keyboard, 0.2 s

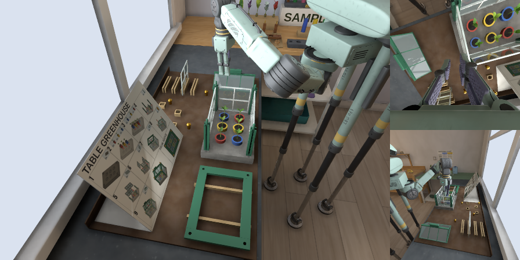R 115 519 900, 10 99 -5, -47 0 -88, 20. Base. Camera 750, -2 69 72, 100 2 0

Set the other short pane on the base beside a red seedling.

> a20 f5 w22 i1 e8 j2
